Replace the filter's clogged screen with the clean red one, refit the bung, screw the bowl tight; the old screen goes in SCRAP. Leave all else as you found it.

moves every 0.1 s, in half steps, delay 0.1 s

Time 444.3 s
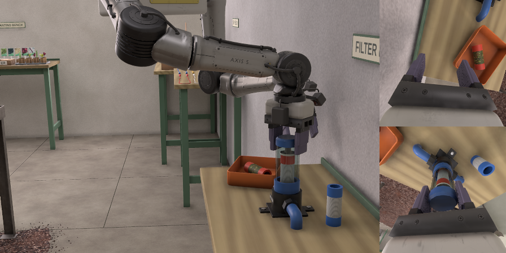C513 R554578511500600500574500433051e475513509 L578587582508580441401500488070e524557673

R500498500500500500500
hold
hold
hold
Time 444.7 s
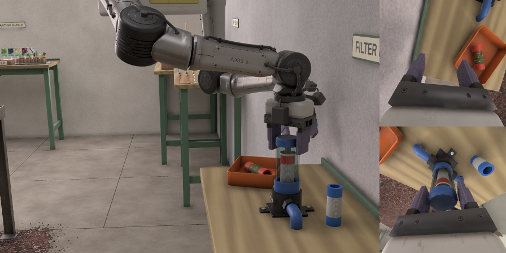C513 R554578511500600500574500433061e475512509 L577587582507580441401500488070e524557673

hold
R500498500500500500515
R500492500500502500500
R500480500500504500500
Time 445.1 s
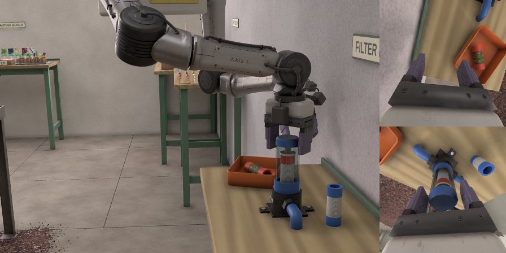C513 R554577511500600500574500432076e475512509 L577587582507580441401500488070e524557673

R500458500500506500500
R497442500500508500518
R492436506500508500500
R485440518500508500500e485476480
